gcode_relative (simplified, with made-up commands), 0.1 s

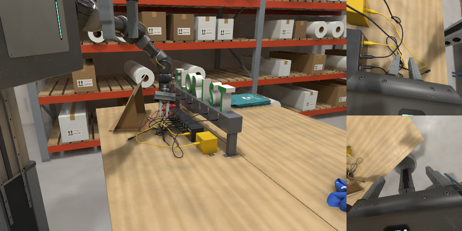R 380 -76 533, 0 0 -100, 0 -100 0, 110. L 288 603 134, 7 -60 -79, -93 -33 17, 23. Base. Camera 580 -557 530, -19 93 -32, 98 20 -1

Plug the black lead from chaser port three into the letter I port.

T2 G91 G1 X-10.7 Y-10.5 Z-6.1 A0.9 B-1.5 C-6.3 S22.9
